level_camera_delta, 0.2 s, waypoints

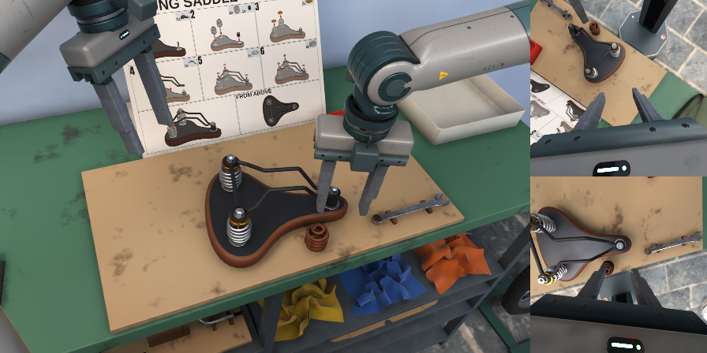R 168 564 476, 1 100 0, 100 -1 -5, 58. L -137 464 515, 25 96 -12, -43 0 -90, 64. Base. Camera 676, 5 73 68, 100 -8 0

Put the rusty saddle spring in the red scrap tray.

R469515485499477501500 L500500500 B500500500
